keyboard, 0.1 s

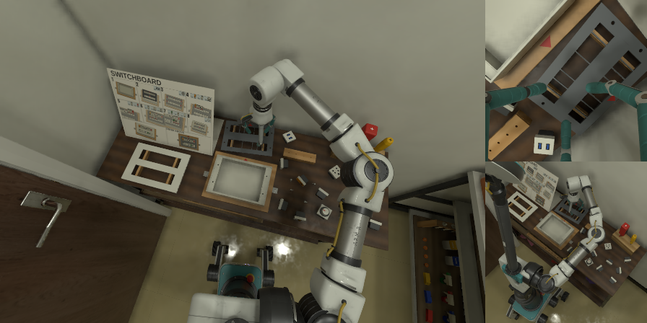R 60 759 405, 0 100 0, -4 0 100, 64, tips 0 -38 199, 33 19 200, -33 19 200. Base. Camera 862, 0 93 36, 100 0 0

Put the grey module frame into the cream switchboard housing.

> a4 f1 w5 e1
